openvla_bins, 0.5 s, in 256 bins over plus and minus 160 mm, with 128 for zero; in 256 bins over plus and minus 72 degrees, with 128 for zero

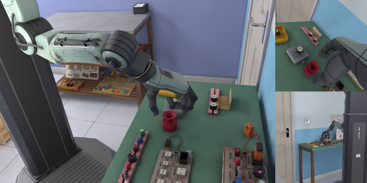R 97 51 732, 9 79 61, 98 -16 7, 66, tips 20 14 148, 31 98 150, 8 99 149, -13 49 80. Base. Camera 529, -10 -84 -53

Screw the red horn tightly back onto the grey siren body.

131 151 152 128 128 128 145 128 128 128 128 128 128 128 128 128 128 128 128 128 128 128
